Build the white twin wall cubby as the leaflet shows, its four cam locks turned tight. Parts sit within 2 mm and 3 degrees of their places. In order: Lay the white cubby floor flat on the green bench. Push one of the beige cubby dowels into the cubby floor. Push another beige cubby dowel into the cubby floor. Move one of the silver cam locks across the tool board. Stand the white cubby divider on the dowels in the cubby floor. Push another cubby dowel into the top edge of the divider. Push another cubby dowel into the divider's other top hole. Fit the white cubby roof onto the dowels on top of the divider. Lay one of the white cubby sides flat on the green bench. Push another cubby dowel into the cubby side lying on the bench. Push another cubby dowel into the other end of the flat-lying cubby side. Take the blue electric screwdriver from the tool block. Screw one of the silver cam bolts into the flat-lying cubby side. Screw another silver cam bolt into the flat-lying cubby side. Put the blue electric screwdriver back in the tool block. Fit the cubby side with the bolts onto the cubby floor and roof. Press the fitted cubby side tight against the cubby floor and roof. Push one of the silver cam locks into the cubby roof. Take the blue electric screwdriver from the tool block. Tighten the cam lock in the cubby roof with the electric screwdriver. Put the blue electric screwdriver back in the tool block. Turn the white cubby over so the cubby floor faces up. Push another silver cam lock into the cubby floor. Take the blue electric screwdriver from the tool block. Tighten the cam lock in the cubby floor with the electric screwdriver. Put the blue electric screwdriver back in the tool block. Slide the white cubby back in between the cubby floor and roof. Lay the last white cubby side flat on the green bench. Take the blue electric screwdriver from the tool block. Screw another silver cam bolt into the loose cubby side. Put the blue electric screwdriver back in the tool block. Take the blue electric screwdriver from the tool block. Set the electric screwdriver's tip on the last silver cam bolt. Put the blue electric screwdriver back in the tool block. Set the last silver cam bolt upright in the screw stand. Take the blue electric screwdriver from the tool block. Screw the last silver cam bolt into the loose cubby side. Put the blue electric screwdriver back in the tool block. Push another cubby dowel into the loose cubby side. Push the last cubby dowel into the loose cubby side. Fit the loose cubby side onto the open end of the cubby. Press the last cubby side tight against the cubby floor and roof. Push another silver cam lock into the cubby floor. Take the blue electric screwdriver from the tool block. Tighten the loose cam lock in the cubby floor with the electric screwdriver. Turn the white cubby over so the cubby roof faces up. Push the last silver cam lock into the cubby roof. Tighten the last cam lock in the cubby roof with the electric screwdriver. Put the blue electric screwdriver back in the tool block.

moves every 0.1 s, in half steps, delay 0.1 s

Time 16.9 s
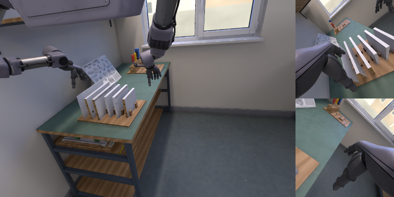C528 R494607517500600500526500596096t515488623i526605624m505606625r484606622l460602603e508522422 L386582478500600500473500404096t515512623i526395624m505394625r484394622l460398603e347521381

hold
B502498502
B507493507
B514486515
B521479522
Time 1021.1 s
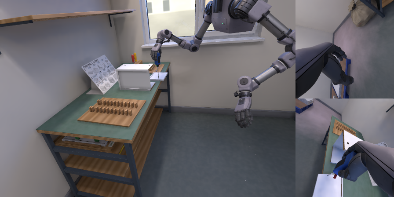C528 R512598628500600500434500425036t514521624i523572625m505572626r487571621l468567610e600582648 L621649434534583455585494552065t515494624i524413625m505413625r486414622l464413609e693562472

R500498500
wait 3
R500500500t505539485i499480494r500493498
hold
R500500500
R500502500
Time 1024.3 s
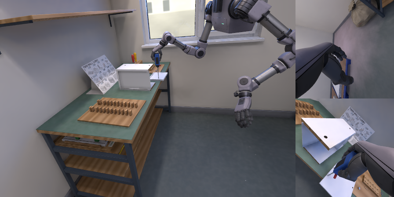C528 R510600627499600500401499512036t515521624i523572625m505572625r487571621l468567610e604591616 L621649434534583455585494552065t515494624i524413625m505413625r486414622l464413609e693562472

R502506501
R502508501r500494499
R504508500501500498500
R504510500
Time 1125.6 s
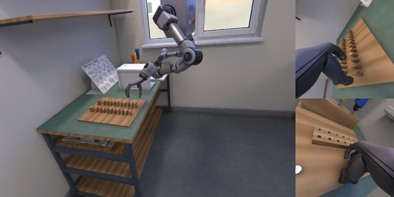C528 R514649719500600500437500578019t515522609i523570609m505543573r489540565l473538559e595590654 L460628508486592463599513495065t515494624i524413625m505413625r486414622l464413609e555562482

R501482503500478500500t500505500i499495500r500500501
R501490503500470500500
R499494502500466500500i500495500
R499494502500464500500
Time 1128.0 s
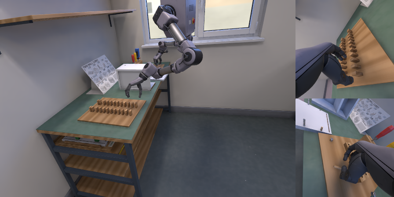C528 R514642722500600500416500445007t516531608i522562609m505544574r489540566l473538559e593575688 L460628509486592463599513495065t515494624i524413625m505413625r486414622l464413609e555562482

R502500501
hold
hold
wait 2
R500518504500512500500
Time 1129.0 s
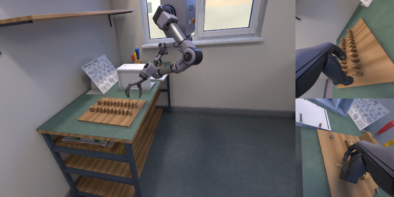C528 R514648723500600500412500453007t516531608i522562609m505544574r489540566l473538559e591577686 L460628508486592463599513495065t515494624i524413625m505413625r486414622l464413609e555562482

R500520500
R500514500
hold
hold
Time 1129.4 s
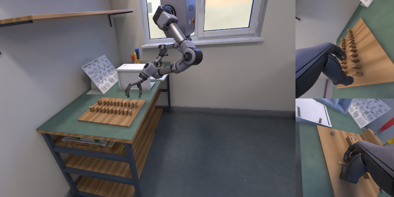C528 R514651724500600500412500453007t516531608i522562609m505544574r489540566l473538559e590578685 L460628509486592463599513495065t515494624i524413625m505413625r486414622l464413609e555562482

Rt500501501i500499501
Rt500505501i500496501
hold
Ri499495500
Rt499503500i499495500
Ri499495500
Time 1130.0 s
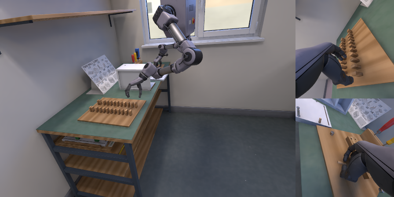C528 R514651724500600500412500453001t516535608i522558610m505544574r489540566l473538559e590578685 L460628509486592463599513495065t515494624i524413625m505413625r486414622l464413609e555562482

Rt499502500i499495500
Rt500503500i500495500
Rt500500499i500499499
Rt501503498i500497497m500500498r500500498l500500499
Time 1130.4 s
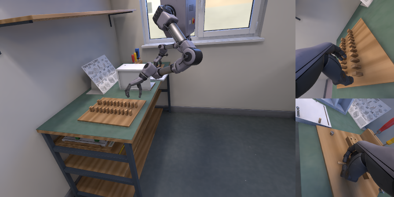C528 R514651724500600500412500453000t515536608i521554610m505544574r489540566l473538559e590578685 L460628509486592463599513495065t515494624i524413625m505413625r486414622l464413609e555562482

Rt501506497i499494496m500500497r500500497l500500497
Rt501507497m500500497
Ri499493497m500500497r500500497
Rm500500497r500500497l500500498
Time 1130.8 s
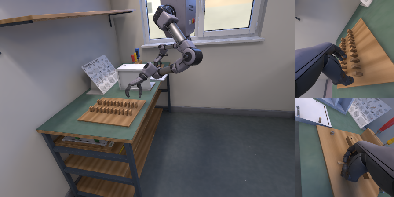C528 R514651724500600500412500453000t515537607i521553609m505544571r489540563l473538557e590578685 L460628509486592463599513495065t515494624i524413625m505413625r486414622l464413609e555562482

Rt501507498m500500497l500500498
Rt502507498m500500497r500500497l500500498
Rm500500497l500500498
R503500499m500500497r500501497l500501498
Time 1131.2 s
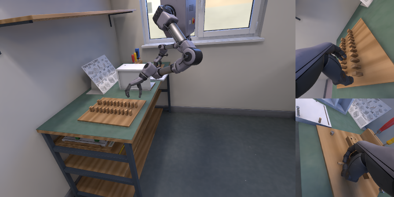C528 R514651724500600500412500453000t515538607i521553609m505544568r489540560l473538555e590578685 L460628509486592463599513495065t515494624i524413625m505413625r486414622l464413609e555562482

R503488499
R500474500m500500497r500501498l500501498
R499466502
R500464500
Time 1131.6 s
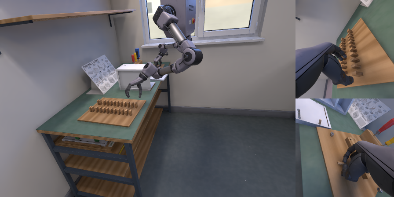C528 R514647724500600500412500453000t515538608i521554609m505544564r488541557l473539552e592577686 L460628508486592463599513495065t515494624i524413625m505413625r486414622l464413609e555562482

R501474498i500492495m500501499r500501499l500501499
R500486500
R500494500
hold
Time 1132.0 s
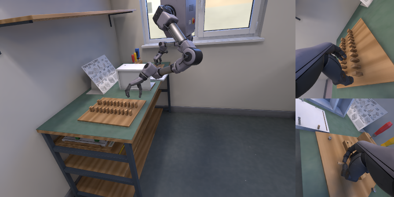C528 R514643724500600500412500453000t515538608i521553609m505545563r488542556l472540551e595575688 L460628508486592463599513495065t515494624i524413625m505413625r486414622l464413609e555562482

hold
hold
hold
R481476479508494512500
R463452459514488523500
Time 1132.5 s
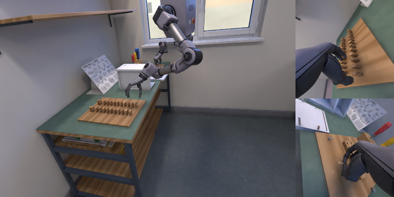C528 R514642723500600500412500453000t515538608i521553609m505545563r488542556l472540551e596575687 L460628509486592463599513495065t515494624i524413625m505413625r486414622l464413609e555562482

R456440449516486528500
R455442451516486528500
R455442451517486527500
R456442449516484528500
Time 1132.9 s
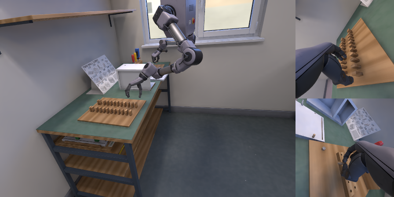C528 R504629713479597512418489443000t515538608i521553609m505545563r488542556l472540551e603574684 L460628509486592463599513495065t515494624i524413625m505413625r486414622l464413609e555562482

R455444451516484528500
R455442451516484528500
R455444451517486527500
R454444453515486526500
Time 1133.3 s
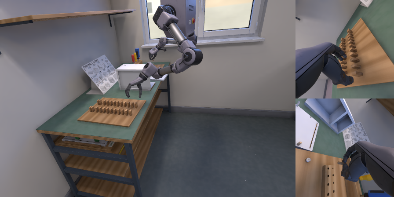C528 R494616703458588520429481432000t515538608i521553609m505545563r488542556l472540551e604577680 L460628509486592463599513495065t515494624i524413625m505413625r486414622l464413609e555562482

R454444453515484528500
R454444453516484528500
R455446451516484528500
R455446451517484527500
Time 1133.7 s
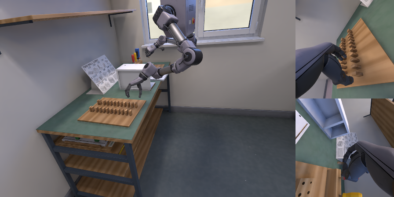C528 R483604693439575524441477423000t515538608i521553609m505545563r488542556l472540551e599583672 L460628509486592463599513495065t515494624i524413625m505413625r486414622l464413609e555562482

R454444453517486527500
R452442454516486528500
R453444452516484528500
R457450456515486526500
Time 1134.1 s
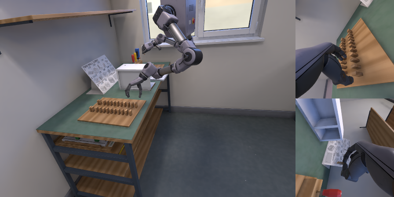C528 R473591682422558525455476414000t515538608i521553609m505545563r488542556l472540551e590589661 L460628508486592463599513495065t515494624i524413625m505413625r486414622l464413609e555562482

R475468472508490516500
R490488492502496505500
hold
hold
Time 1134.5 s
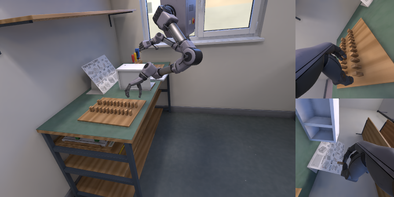C528 R468585678416549523462477410000t515538608i521553609m505545563r488542556l472540551e585591658 L460628509486592463599513495065t515494624i524413625m505413625r486414622l464413609e555562482

hold
B494504500
B482511500
B470519500
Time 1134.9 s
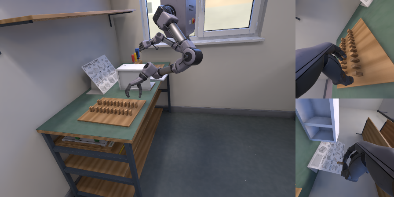C528 R468585677416548523462477410000t515538608i521553609m505545563r488542556l472540551e587591655 L460628508486592463599513495065t515494624i524413625m505413625r486414622l464413609e557562479

R506504492 B460526500
B453531500
B449533499
B450532499
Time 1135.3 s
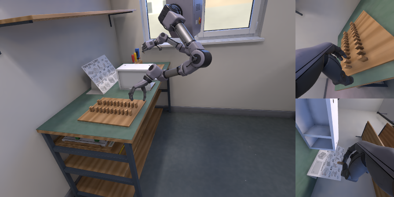C528 R479585657416549523462477410000t515538608i521553609m505545563r488542556l472540551e598591635 L471628488486592462599513495065t515494624i524413625m505413625r486414622l464413609e568562459

B453530500
B460525500
B469520500
B481512500
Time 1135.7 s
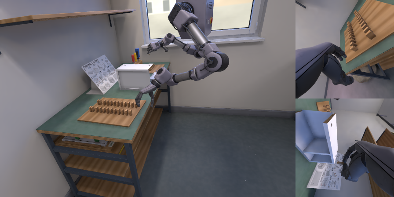C528 R491585637416549523462477410000t515538608i521553609m505545563r488542556l472540551e609591616 L483628468486592463599513495065t515494624i524413625m505413625r486414622l464413609e579562441

hold
hold
hold
hold
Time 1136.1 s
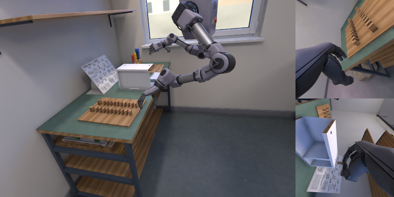C528 R492585635416549524462477410000t515538608i521553609m505545563r488542556l472540551e610591615 L484628466486592463599513495065t515494624i524413625m505413625r486414622l464413609e580562439

hold
hold
hold
R500546500
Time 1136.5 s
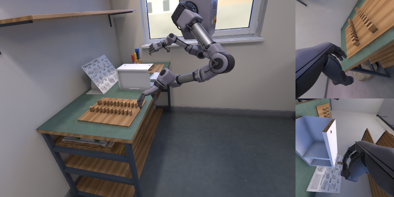C528 R492585635416549523462477410000t515538608i521553609m505545563r488542556l472540551e610591615 L484628466486592463599513495065t515494624i524413625m505413625r486414622l464413609e580562439

R500594500
R501614498
R500610500
R500612500
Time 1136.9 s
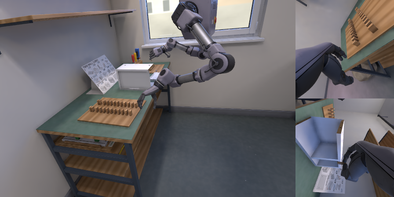C528 R492604635416549523462477410000t515538608i521553609m505545563r488542556l472540551e612592609 L484628466486592463599513495065t515494624i524413625m505413625r486414622l464413609e580562439

R500610500
R501608498
R500604500
R500586500
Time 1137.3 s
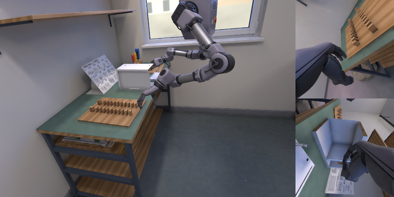C528 R492628634416548523462477410000t515538608i521553609m505545563r488542556l472540551e609592608 L484628466486592463599513495065t515494624i524413625m505413625r486414622l464413609e580562439

R500560500
R500538500
R502520501
R502508501
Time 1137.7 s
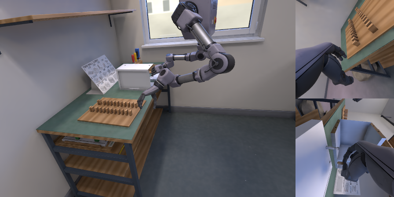C528 R492639634416548523462477410000t515538608i521553609m505545563r488542556l472540551e607593608 L484628466486592463599513495065t515494624i524413625m505413625r486414622l464413609e580562439

hold
hold
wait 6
R497500501
hold
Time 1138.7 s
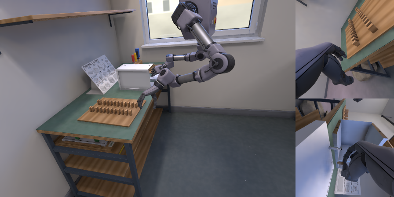C528 R493640635416549523462477410000t515538608i521553609m505545563r488542556l472540551e607593608 L484628466486592463599513495065t515494624i524413625m505413625r486414622l464413609e580562439

hold
hold
R500506500
R498512499
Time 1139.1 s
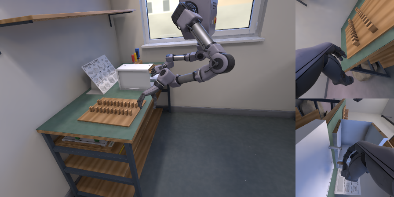C528 R492641635416549523462477410000t515538608i521553609m505545563r488542556l472540551e606593608 L484628466486592463599513495065t515494624i524413625m505413625r486414622l464413609e580562439

R496516498
R496514498
R500510500502498501500
R502508501
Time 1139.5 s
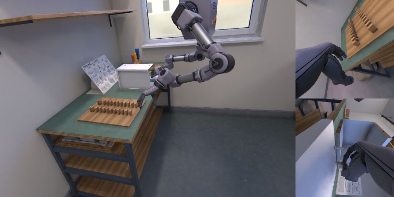C528 R492643634416548523462477410000t515538608i521553609m505545563r488542556l472540551e605593608 L484628466486592463599513495065t515494624i524413625m505413625r486414622l464413609e580562439

R502506501500500500500
R500506500t503505498i500491494r500501499l500501500
R501506498
R503506499
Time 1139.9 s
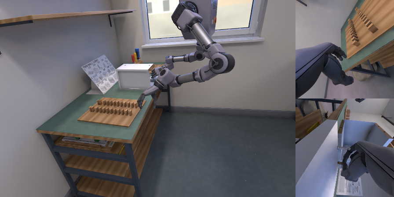C528 R492644634416548523462477410000t515538608i521553609m505545563r488543555l472540551e604593609 L484628466486592463599513495065t515494624i524413625m505413625r486414622l464413609e580562439

R506506500
R506504500
hold
hold
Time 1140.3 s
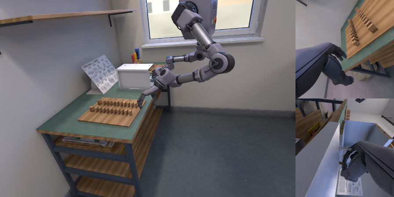C528 R493645634416548523462477410000t516537608i521553609m505545563r488543555l472541551e605593609 L484628466486592463599513495065t515494624i524413625m505413625r486414622l464413609e580562439

hold
R500502500
hold
hold
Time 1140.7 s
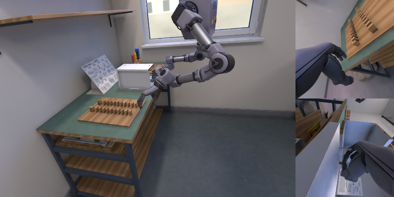C528 R493645635416548523462477410000t516537608i521553609m505545563r488543555l472541551e605593609 L484628466486592463599513495065t515494624i524413625m505413625r486414622l464413609e580562439

R504502500501500503500t502505498i500493495
R506502500502500505500t502504499i500494496
R508502501502500505500t501502500i499495497
R506502500502500505500i500496497r500500501
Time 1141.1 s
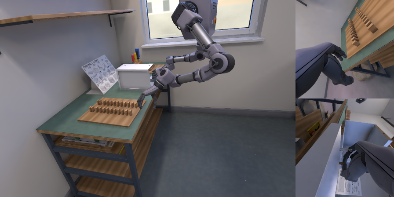C528 R494645635414546524463477410000t516537608i521553609m505545563r488543555l472541551e606593609 L484628466486592463599513495065t515494624i524413625m505413625r486414622l464413609e580562439

R506502500501500507500i500497498m500500501r500499502l500499501
R506502500t501502499m500500502
R506502500500500504500i500498498m500499503r500499502l500499502
R502500501r500499502l500499502
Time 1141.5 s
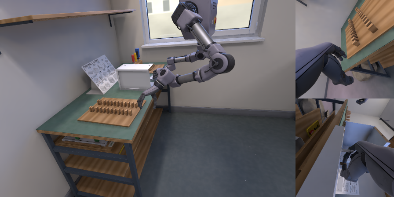C528 R495646634413542524464477410000t516537608i521554609m505544565r488542557l472540552e607592610 L484628466486592463599513495065t515494624i524413625m505413625r486414622l464413609e580562439

Rt500501499m500499502r500499502
Ri500497499m500500502r500499502l500499502
Rt500501500i500498499r500500501l500500501
Rt500501500i500499500m500500499r500500499l500500499
Rt500500501i500501500
Rt500499500l500500499
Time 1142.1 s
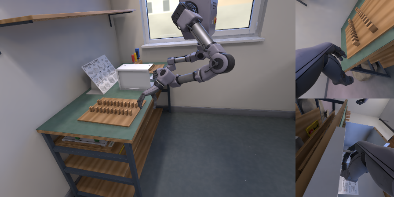C528 R495646635412542524464476410000t516537608i522554609m505544567r488541559l473539554e608592610 L484628466486592463599513495065t515494624i524413625m505413625r486414622l464413609e580562439

Rt500498500i500501500
Ri500501500
Rt500496500i500503500
Rt500496500i501507500m500500503r500500502l500500502
Rm500500505r500499505l500499504
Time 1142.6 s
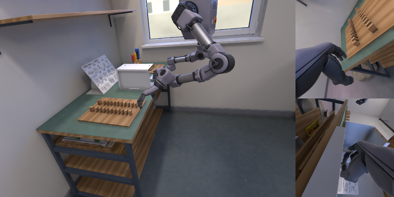C528 R495646635412542524464477410002t516534608i522557609m505544566r488541558l473539553e607592611 L484628466486592463599513495065t515494624i524413625m505413625r486414622l464413609e580562439

Rm500500506r500499506l500499505
Ri500501500m500500505r500499505
Rr500500503l500500502
Rm500500502l500500501
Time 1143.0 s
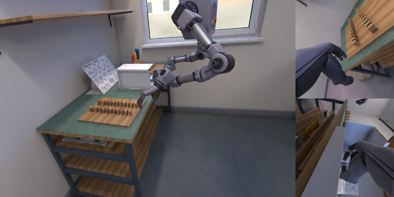C528 R495646635412542524464477410007t516531608i522562609m505543572r489540565l473538558e607592611 L484628466486592463599513495065t515494624i524413625m505413625r486414622l464413609e580562439

Rr500500501
Rm500500501
Rl500500501
hold
R500496500
R500482500
R500468500499500497500
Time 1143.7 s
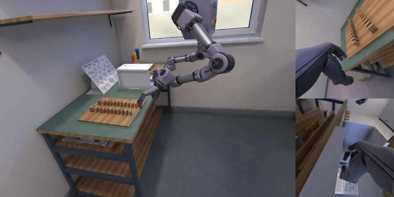C528 R495644635412542524464477410007t516531608i522562609m505543574r489540566l473538560e608592610 L484628466486592463599513495065t515494624i524413625m505413625r486414622l464413609e580562439

R500468506498500490500
R500478515496500483500
R498490521494500478500
R498500521494500478500
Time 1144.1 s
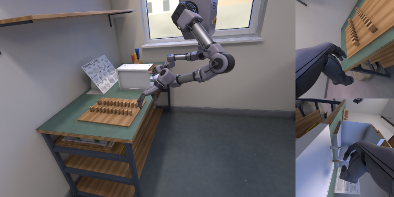C528 R495639637418552522462478410007t516531608i522562609m505543574r489540566l473538560e609592611 L484628466486592463599513495065t515494624i524413625m505413625r486414622l464413609e580562439

R499512513
R501518503500500496500
R503518499
R501516498
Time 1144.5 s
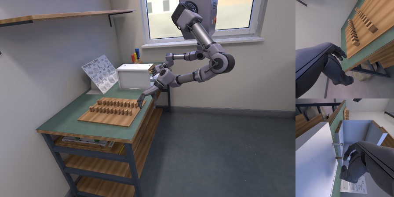C528 R495643639421557522460479411007t516531608i522562609m505543574r489540566l473538560e606592612 L484628466486592463599513495065t515494624i524413625m505413625r486414622l464413609e580562439

R503516499
R505520498
R507526499i500500502
R508528497
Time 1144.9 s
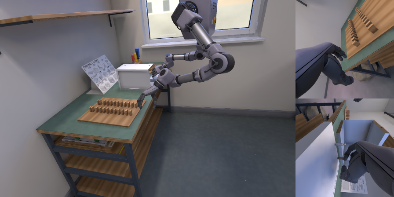C528 R495644639420557521461478411006t516531608i522562607m505543574r489540566l473538560e606592612 L484628466486592463599513495065t515494624i524413625m505413625r486414622l464413609e580562439

hold
R510526498i500501504
hold
Ri500501505
R510524498
R507512499i500502506
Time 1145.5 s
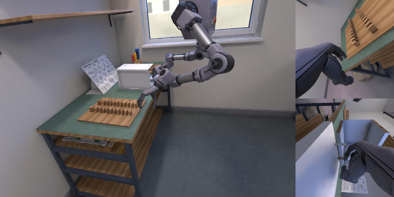C528 R495644639420557521461477411006t516531608i522561608m505543574r489540566l473538560e606592612 L484628466486592463599513495065t515494624i524413625m505413625r486414622l464413609e580562439

R504496500
R502478501i500502505
R497462501
R497464501i500499498
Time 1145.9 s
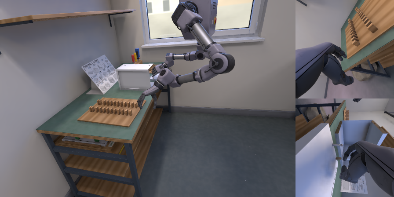C528 R495640639421558521460479411007t516531608i522564614m505543574r489540566l473538560e608592612 L484628466486592463599513495065t515494624i524413625m505413625r486414622l464413609e580562439

R500480500i500498496
R500492500
hold
hold
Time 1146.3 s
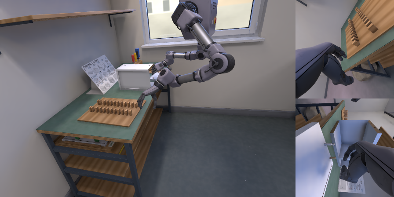C528 R495637639421557522460479411006t516531608i522561610m505543574r489540566l473538560e608592611 L484628466486592463599513495065t515494624i524413625m505413625r486414622l464413609e580562439

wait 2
Rt500499501i500502502m500500501
Rt499493508i501511511m500501512r500499505l500499501
Rt499479515i502527516m500512532r500502526l501497514
Rt499466514i503537512m500541547r498529551l499510538
Rt501467508i503531504m500555539r496557550l492543547
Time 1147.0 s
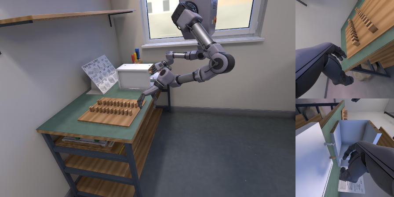C528 R495637639421557522460479411031t515518620i524581624m505547596r489538582l474535568e608592611 L484628466486592463599513495065t515494624i524413625m505413625r486414622l464413609e580562439

Rt501476500i501515499m500546518r495558530l487564529
Ri501506498m500529503r496542506l489551507
Rm500513499r498517498l495525495
Rr499509498l498507497
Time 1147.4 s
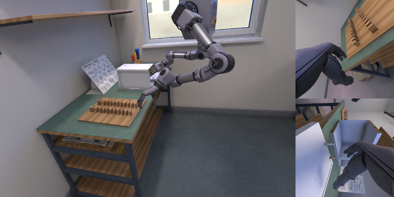C528 R495637639421557522460479411096t515489623i525601626m505602626r484601623l462595606e608592611 L484628466486592463599513495065t515494624i524413625m505413625r486414622l464413609e580562439

Rl499503499
Rr500502500l499503499
Rl499503499
hold
R500492500t500507501i500501499m500498500r500498500l500498501
